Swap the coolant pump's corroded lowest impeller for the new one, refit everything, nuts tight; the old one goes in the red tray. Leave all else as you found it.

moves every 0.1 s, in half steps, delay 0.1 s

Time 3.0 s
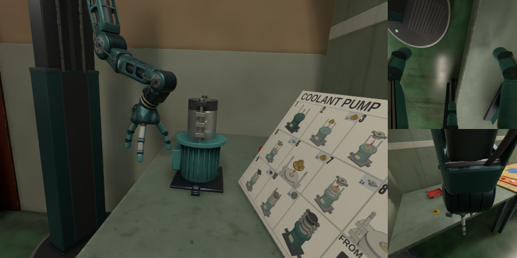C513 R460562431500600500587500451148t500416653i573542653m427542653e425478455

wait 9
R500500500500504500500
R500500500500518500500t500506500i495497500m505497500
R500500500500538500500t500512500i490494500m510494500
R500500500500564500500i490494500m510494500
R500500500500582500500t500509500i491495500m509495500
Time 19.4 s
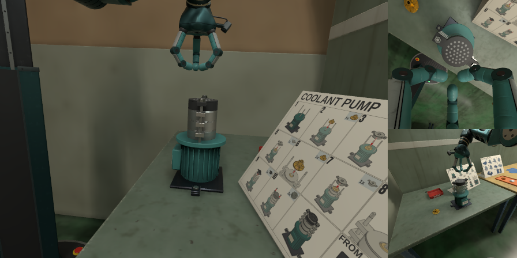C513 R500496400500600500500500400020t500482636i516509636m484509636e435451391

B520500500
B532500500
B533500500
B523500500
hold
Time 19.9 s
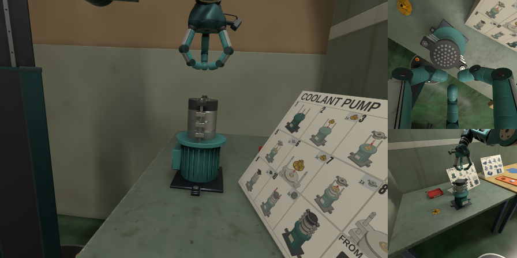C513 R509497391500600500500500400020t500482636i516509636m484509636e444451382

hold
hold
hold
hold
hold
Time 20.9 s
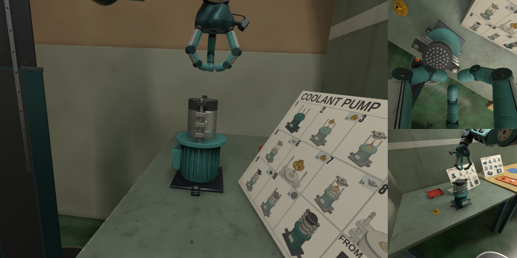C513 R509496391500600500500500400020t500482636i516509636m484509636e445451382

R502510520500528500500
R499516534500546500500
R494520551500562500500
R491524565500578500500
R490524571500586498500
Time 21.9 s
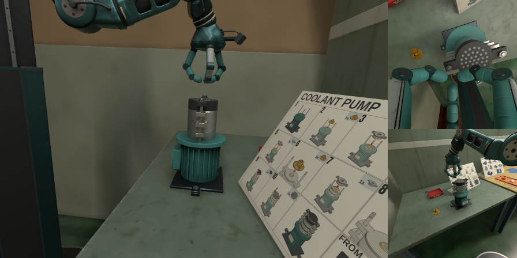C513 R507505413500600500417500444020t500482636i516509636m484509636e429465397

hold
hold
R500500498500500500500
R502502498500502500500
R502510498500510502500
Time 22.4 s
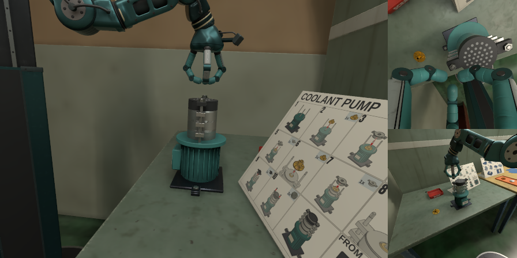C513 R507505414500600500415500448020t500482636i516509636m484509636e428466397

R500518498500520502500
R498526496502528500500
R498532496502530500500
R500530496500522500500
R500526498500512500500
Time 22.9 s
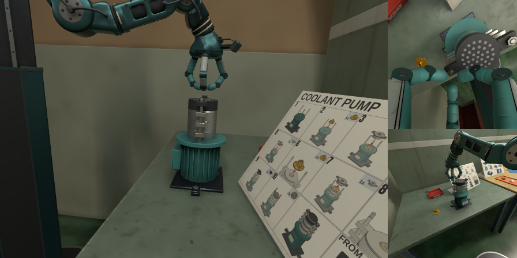C513 R507511414499600501406500466020t500482636i516509636m484509636e426467398

R500522500
R500518500
R500510500
hold
hold
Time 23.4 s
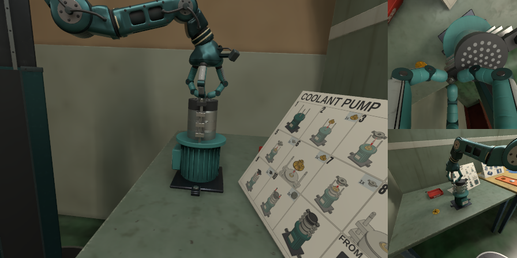C513 R507515413500600501405500469020t500482636i516509636m484509636e426467398

R500504500500498500500t500505500i496498500m504498500
R500504500500496500500
R498502500500494500500i496498501
R498502498500488502500t500498501i497498501m499501501
R498504498500452502500t500498500i496498500m498501500
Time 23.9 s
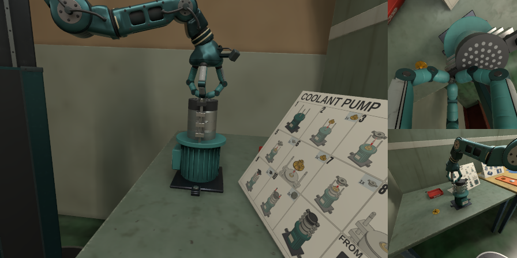C513 R507515414500600501406500466012t500486636i512507636m488507636e426467398

R498504498500412500500i496498500
R498502500500388500500i501500500m501500500
R500502500500384500500t500506497i494497496m508495495
R500502502502384500500t500512493i488493489m515491489
R498500502502386502500t500516490i482490484m518489484
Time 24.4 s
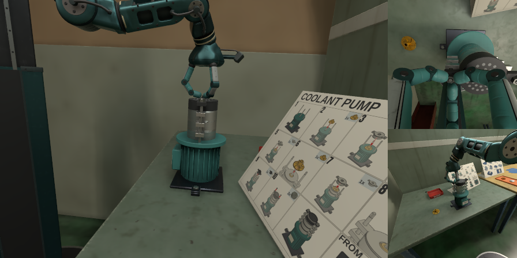C513 R507515413500600499462499407010t500484636i510506636m489506635e436460394

R496500502502386502500m516491486
R496500500500386500500t500514490i482489484
R494500500500386494500
R494498498499394488500i482489483m516491487
R492498501499432492500
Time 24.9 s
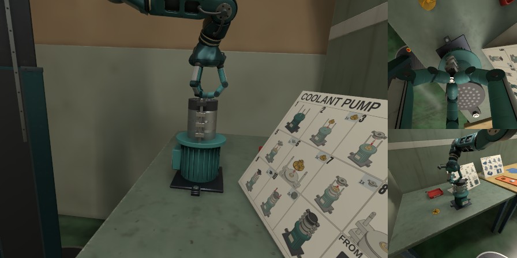C513 R507515414503600501560499420008t500487635i510506636m490506634e452442395

R492498499500474498500
hold
hold
hold
hold
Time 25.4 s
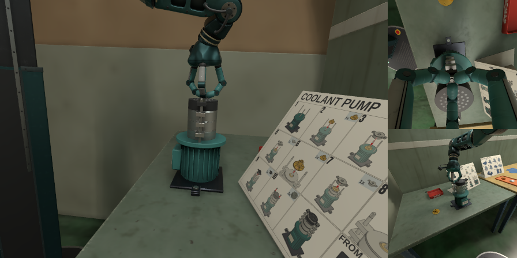C513 R507515414505600502575498434008t500487635i510506636m490506635e453440396

Ri481489482
Rt500510492i483490484m514493489
R494500498498502502500t500504497i492495494m506497496
R494500498498504502500t500499500i500500501m500500501
R494500498498506502500i501501500m499501500
R496500498498510502500t500497501i501501500m498501500
R500502498498542506500i501500499m497502500
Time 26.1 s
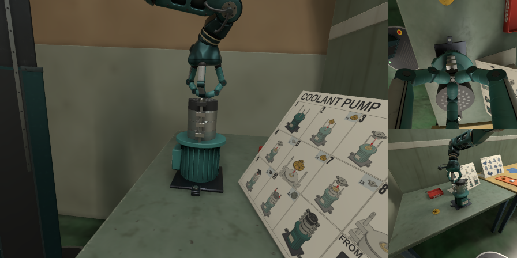C513 R507515414503600502573499432011t500486635i513508638m489506635e454438396

R502504498499582508500t500495500i502501498m496503500
R502502498498606506500t500495500i506503498m494503501
R500500498500614502500t500495500i507504499m495503501
R498498498500616498500
R498500500500614498500t500499501i501501501m498501501
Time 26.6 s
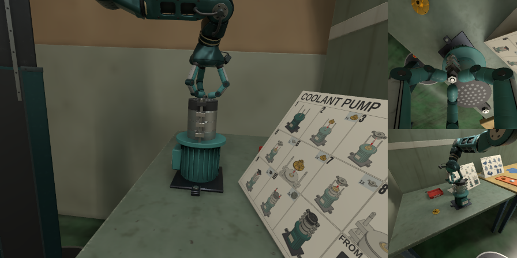C513 R507515413499600500503500400024t500480636i519511636m483510636e440456393

R500500502500612500500
R502500502500608500500
R502500502500576498500
Rt500501499
hold
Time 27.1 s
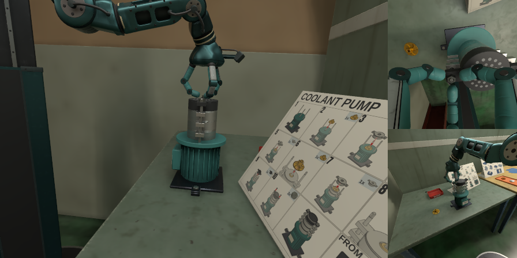C513 R507515414499600501427500431026t500478637i519511636m482510636e429465395

R498500498500500500500
hold
hold
R491500487
R482500479
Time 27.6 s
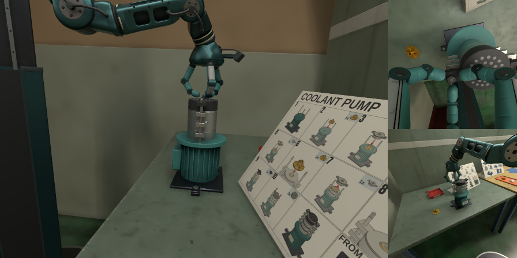C513 R506515413500600501427500431027t500476638i519511636m482510636e428466395

R478500498t500503498
R480504524t500507496
R501504534t500509495
R534498527t500503498
R550500500t500500501
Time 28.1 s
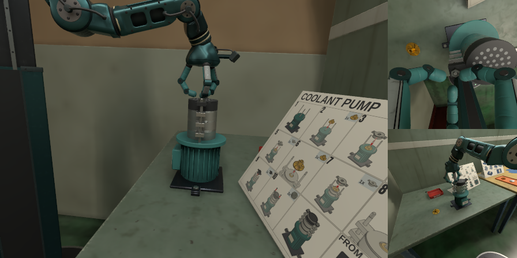C513 R506515417499600500427500432026t500480635i521512637m482510636e429465397

R548500476i497498499
R519502456t500498501
R486500449t500499501
R458502455
R451500484m506497498
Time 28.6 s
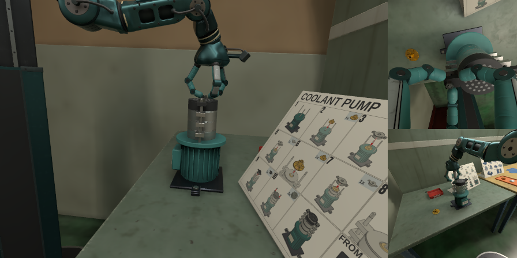C513 R508515409500600500427500432027t500479637i518511636m480511637e430465393

R462500525m502499499
R478504556
R500506568t500502498m499500500
R515504563t500501499
R535498513i501500501
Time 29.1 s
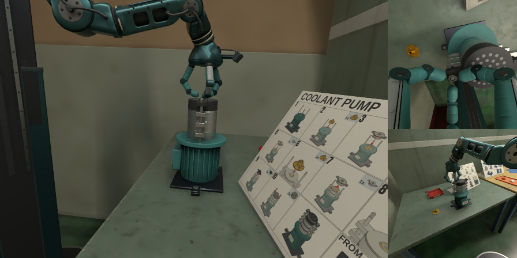C513 R507515417499600500427499432028t500479636i521512637m482511636e430465397

R538500477
R520502446i497498498
R492500444i499499499
R463500463t500500501m505497499
R449500494
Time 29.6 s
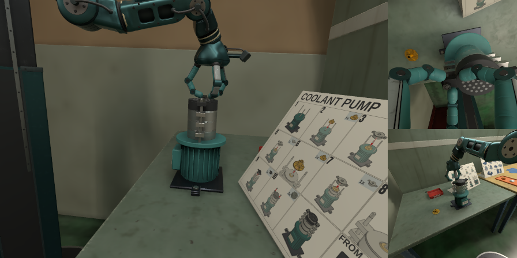C513 R508515409500600501427500432027t500479636i518511636m480511637e430465393

R460500527
R478502554
R499506566m499500500
R518504567t500497501
R526500544t500492504
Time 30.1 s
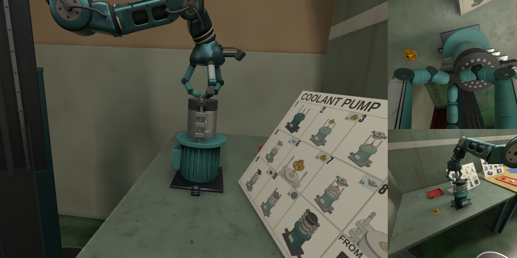C513 R508515415499600502426500432024t500481636i518511636m482511637e430465396

R534496495t500497501
R514500453
R491502436t500501500
R464504449
R451500484m504498499
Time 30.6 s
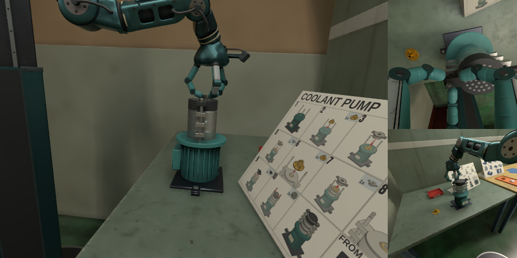C513 R508515408500600501427500431027t500479637i518511636m480512637e430465393

R456498531
R481498558
R506504570t500499500
R522502570
R528500546t500491505
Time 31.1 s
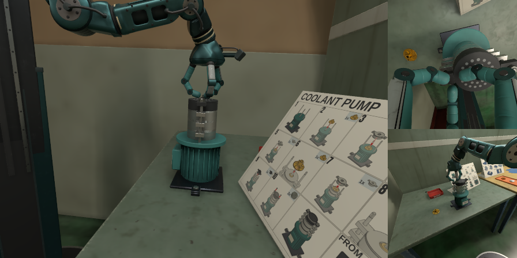C513 R508515415499600502426500432024t500481635i518511636m482511637e430465396

R532496493t500497502
R514498453
R489500437t500501499
R464504449
R452500482m504498498
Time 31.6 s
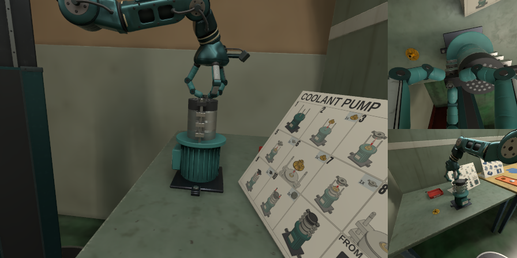C513 R508515409500600501427500431027t500478637i518511636m481511637e430465393

R458498529
R479498558
R504506570t500499501
R518504569
R506500542t500492505
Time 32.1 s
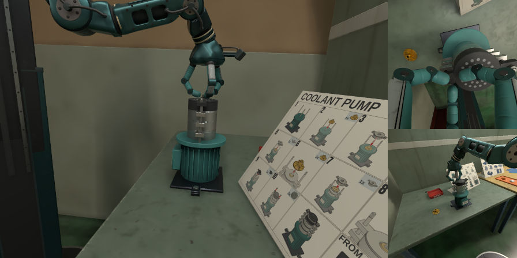C513 R508515415499600502426500432024t500481635i518511636m482511636e429465396

R497496492t500497502
R494498472
Rt500501499
R503502484t500501499
hold
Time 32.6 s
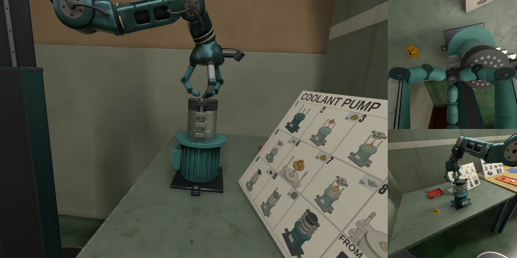C513 R507515413500600501427500431026t500478636i519511636m482511636e429465395

R498500502
R488498495
R479500484
R476502500
R482502526
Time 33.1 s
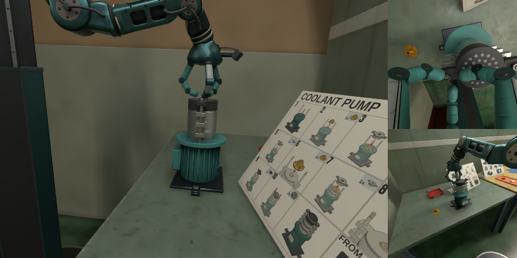C513 R505514412500600501427501431028t500475637i519511636m482511636e427467394

R505502536t500504499
R536500529
R550498502
R544500476
R518500452t500499500
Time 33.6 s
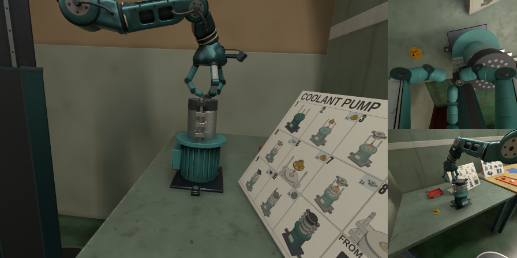C513 R511515415499600501427500431027t500479636i519511636m480511637e434462396

R488500447
R462500457
R451500488m506496497
R460500527m502499499
R480502554
